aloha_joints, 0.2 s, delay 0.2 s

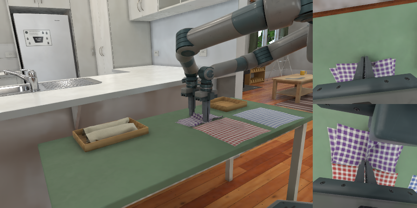R joints 62 -10 -91 62 64 -81 74, 556 181 14, -1 0 -100, 2 -100 0, 4. L joints 77 24 -109 72 86 -63 -129, 680 175 17, 0 0 -100, 1 -100 0, 3. Torso joints 739. Base. Camera -260 1013 413, 82 -51 -25, -54 -84 -5
[1.345, 0.418, -1.908, 1.250, 1.493, -1.097, -2.243, 0.03, 1.088, -0.176, -1.587, 1.090, 1.117, -1.413, 1.284, 0.03, 0.739, 0.000, 0.000, 0.000]

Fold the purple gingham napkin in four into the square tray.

[1.355, 0.433, -1.933, 1.308, 1.487, -1.084, -2.198, 0.05, 1.085, -0.177, -1.590, 1.083, 1.114, -1.408, 1.282, 0.05, 0.739, 0.000, 0.000, 0.000]
